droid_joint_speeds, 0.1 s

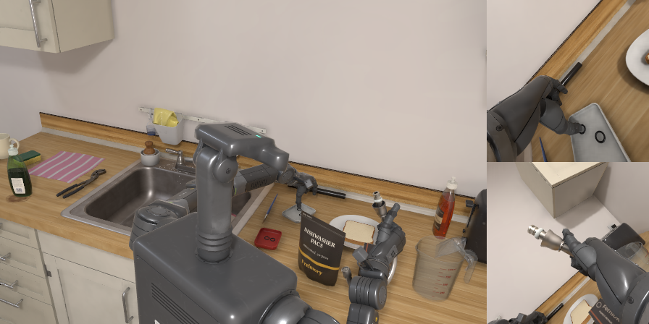R joints 16 7 -18 119 -10 -21 91, 525 -62 231, 62 78 10, 67 -59 44, 0, tips 64 96 78, 23 43 57, 5 42 52, -12 41 47, -28 39 50. L joints 73 31 -65 48 54 -42 19, 741 313 32, 22 0 -97, -97 1 -22, 51, tips 15 -2 125, 15 -91 125, 6 -44 74, -10 -41 66, -21 -39 60. Torso joints 315. Base. Camera -418 -475 865, 64 62 -45, 70 -71 2

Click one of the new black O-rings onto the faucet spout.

[0.00, 0.00, 0.00, 0.00, 0.00, 0.00, 0.00, 1.00, 0.000, 0.000, 0.000, 0.000, 0.000, 0.000, 0.000, 0.000, 0.000, 0.000, 0.000, 0.000, 0.000, 0.000, 0.000, -0.04, 0.06, 0.00, 0.12, -0.05, -0.02, 0.08, 0.47, 0.000, 0.000, 0.000, 0.000, 0.000, 0.000, 0.000, 0.000, 0.000, 0.000, 0.000, 0.000, 0.000, 0.000, 0.000, 0.000, 0.000, 0.000, 0.00]
